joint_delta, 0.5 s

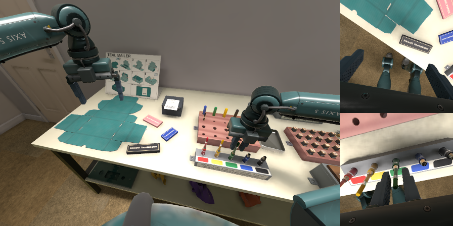R joints 114 77 -121 128 -91 80 -107, 341 -314 117, 1 0 -100, -39 -92 -1, 21. L joints 108 30 -92 82 -75 99 -126, 506 139 281, 0 0 -100, 0 -100 0, 110. Torso joints 334. Base. Camera 113 -16 512, 76 -14 -64, -19 -98 0

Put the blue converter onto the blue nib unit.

R524502525502532537498502 B500500500
